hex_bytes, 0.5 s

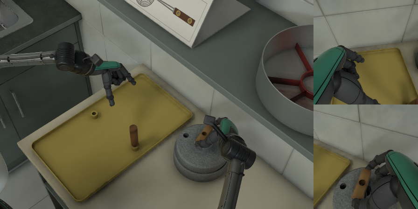R 135 963 673, -52 78 33, 56 2 83, 41, tips 16 10 125, 16 86 126, 7 45 63, -10 43 56, -22 42 51. L -112 948 827, 38 87 -32, -57 -5 -82, 65, tips 15 8 124, 15 -101 125, 7 -44 74, -10 -40 66, -22 -39 60. Base. Camera 1100, -1 77 63, 100 1 0

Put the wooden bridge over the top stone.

7917FD86A800800800BAD800800800800800800800800800800800800800800800800800800800800800533800800800800800800800800800800800800800800800800800800
